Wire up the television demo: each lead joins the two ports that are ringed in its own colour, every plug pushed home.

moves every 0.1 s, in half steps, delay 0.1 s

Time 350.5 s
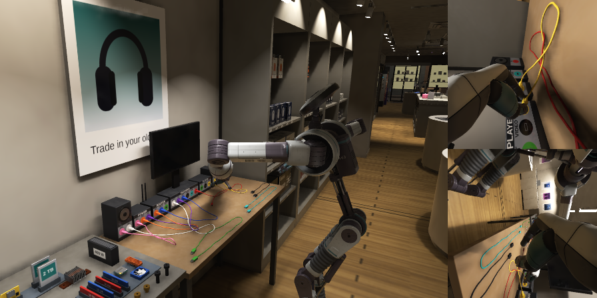C514 R608680794426566493499488401016t521533653i523584655m509554592e746600811 L483702775434562543452510413003t519459654i525427655m509444578e496606636

L495502504506496499500
L494502507508494499500
L496500506
L497500503
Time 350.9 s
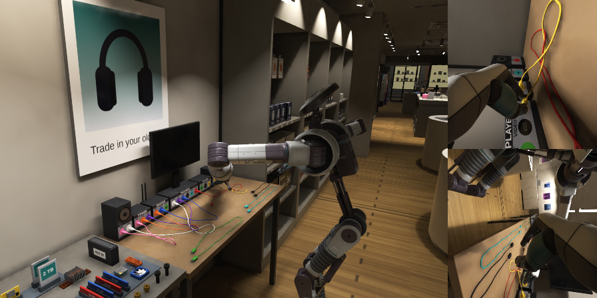C514 R608680794426567493499488401016t521533653i523584655m509554592e746600811 L483702776434561543454513412003t519459653i524427656m509444578e496610635

L496500500
hold
L497500503
hold
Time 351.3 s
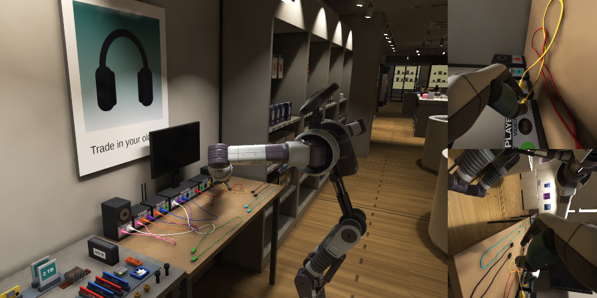C514 R608680794426566493499488401016t521533653i523584655m509554592e746600811 L482702777434561544455514412003t519459653i524427656m509444578e496611635

L496500500
L495500498
L497500503
hold
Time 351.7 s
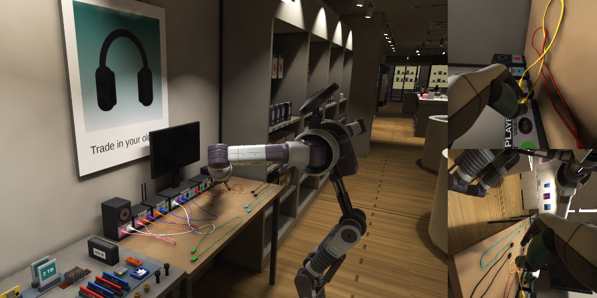C514 R608680794426566493499488401016t521533653i523584655m509554592e746600811 L481702777434561544455514412003t519459653i524427656m509444578e496611635

L496500502
L495500498
L497500503t502488497i502513496m500500501
L496500506t502486496i502515495
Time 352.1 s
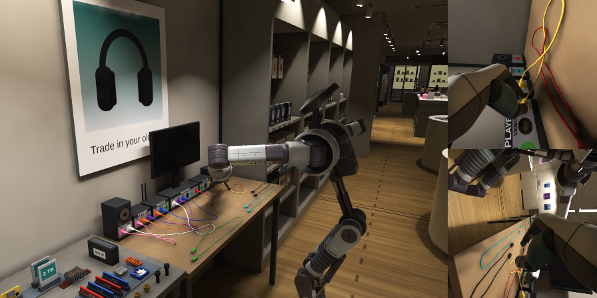C514 R608680794426566493499488401016t521533653i523584655m509554592e746600811 L481702777434561544455514412003t519459653i524427656m509444578e496611635

L494500501t503484495i503517494
L491500500t503482494i503518493
L493500505t503480494i503520493
L494500507t504478493i503521492
